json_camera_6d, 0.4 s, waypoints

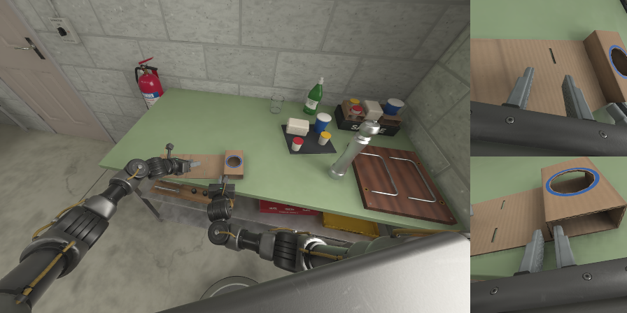R -55 104 826, 1 -46 89, 100 1 0, 16. L -200 29 862, 54 -9 83, 83 16 -53, 40. Base. Head -13 49. Camera 716, 0 -65 -76
{"right": {"position": [-0.055, 0.104, 0.826], "rotation": [0.010, -0.888, -0.459, 1.000, 0.013, -0.004], "gripper": 0.016}, "left": {"position": [-0.200, 0.029, 0.862], "rotation": [0.090, -0.983, -0.163, 0.835, 0.164, -0.526], "gripper": 0.040}, "base": [0.000, 0.000, 0.000], "head": [-0.221, 0.861]}

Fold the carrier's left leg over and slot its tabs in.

{"right": {"position": [-0.059, 0.092, 0.785], "rotation": [-0.120, -0.883, -0.453, 0.954, -0.229, 0.195], "gripper": 0.016}, "left": {"position": [-0.252, 0.023, 0.850], "rotation": [-0.590, -0.782, 0.200, 0.677, -0.614, -0.405], "gripper": 0.040}, "base": [0.000, 0.000, 0.000], "head": [-0.218, 0.861]}
